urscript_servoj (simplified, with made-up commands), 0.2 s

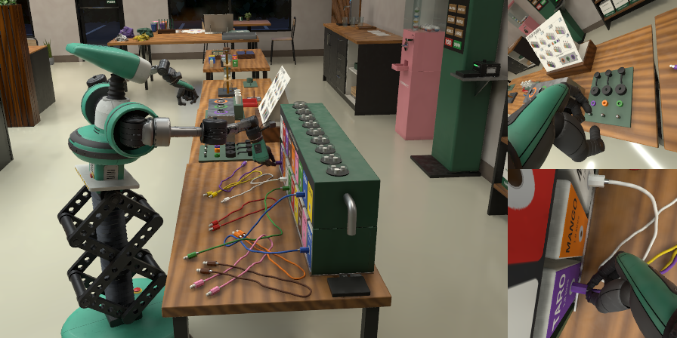R joints 92 13 -95 56 -113 73 10, 702 -80 62, 73 26 -64, -40 -59 -70, 0, tips 11 41 123, 16 59 126, 6 45 63, -11 43 56, -22 42 51. L joints 132 85 -104 123 76 -80 49, 466 333 264, 1 0 -100, -99 -17 -1, 12, tips 18 -28 106, 17 -67 107, 6 -43 75, -10 -40 67, -22 -39 59. Torso joints 227. Base. Camera -423 -1988 875, 44 82 -36, 88 -48 -2
right: servoj([1.5973, 0.2309, -1.6580, 0.9820, -1.9667, 1.2791, 0.1808])
right: rq_move(255)
right: set_thumb([0.011, 0.041, 0.123])
right: set_index([0.016, 0.059, 0.126])
right: set_middle([0.006, 0.045, 0.063])
right: set_ring([-0.011, 0.043, 0.056])
right: set_little([-0.022, 0.042, 0.051])
left: servoj([2.3017, 1.4825, -1.8101, 2.1546, 1.3201, -1.3902, 0.8469])
left: rq_move(222)
left: set_thumb([0.018, -0.028, 0.106])
left: set_index([0.017, -0.067, 0.107])
left: set_middle([0.006, -0.043, 0.075])
left: set_ring([-0.010, -0.040, 0.067])
left: set_little([-0.022, -0.039, 0.059])
set_torso([0.227])
set_base([0.000, 0.000, 0.0000])

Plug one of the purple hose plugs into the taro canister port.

right: servoj([1.5948, 0.2129, -1.6563, 0.9267, -1.9747, 1.2579, 0.1569])
right: set_thumb([0.018, 0.064, 0.113])
right: set_index([0.021, 0.029, 0.113])
left: servoj([2.2984, 1.4727, -1.8131, 2.1475, 1.3185, -1.3870, 0.8500])
left: rq_move(221)
left: set_middle([0.006, -0.043, 0.074])
left: set_little([-0.021, -0.039, 0.059])
set_base([0.000, 0.000, 0.0002])
